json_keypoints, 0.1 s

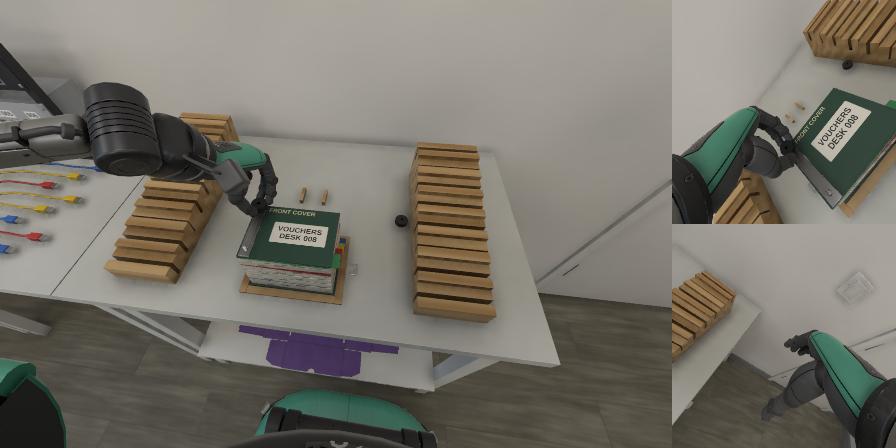R 404 -403 258, 1 1 -100, 100 0 1, 96, tips 15 -12 123, 21 106 124, 4 106 125, -13 107 122, -28 104 102. L 421 188 125, 0 2 -100, -94 35 1, 17, tips 16 -31 124, 24 -63 126, 6 -63 125, -10 -42 57, -22 -41 52. Base. Head 8 45. Camera 142 12 467, 59 10 -80, 14 -99 -2
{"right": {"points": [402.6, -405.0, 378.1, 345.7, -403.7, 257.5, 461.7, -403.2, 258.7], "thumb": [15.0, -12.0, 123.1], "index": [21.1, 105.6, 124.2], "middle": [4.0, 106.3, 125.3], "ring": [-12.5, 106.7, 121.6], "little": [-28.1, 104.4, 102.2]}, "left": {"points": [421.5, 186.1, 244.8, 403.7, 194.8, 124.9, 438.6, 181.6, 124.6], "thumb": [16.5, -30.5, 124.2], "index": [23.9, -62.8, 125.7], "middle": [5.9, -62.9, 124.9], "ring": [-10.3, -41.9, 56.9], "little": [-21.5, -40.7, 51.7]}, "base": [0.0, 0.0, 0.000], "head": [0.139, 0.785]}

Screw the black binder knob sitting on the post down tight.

{"right": {"points": [402.8, -405.4, 377.9, 346.0, -404.2, 257.3, 462.0, -403.7, 258.5], "thumb": [14.9, -12.0, 123.1]}, "left": {"points": [421.8, 186.9, 244.5, 413.2, 195.8, 124.6, 429.4, 180.3, 124.4], "thumb": [17.2, -49.7, 118.0], "index": [22.1, -52.2, 122.5], "middle": [5.8, -55.6, 121.9], "ring": [-10.6, -42.1, 56.6], "little": [-21.5, -41.7, 50.7]}, "base": [0.1, 0.1, 0.000], "head": [0.140, 0.784]}
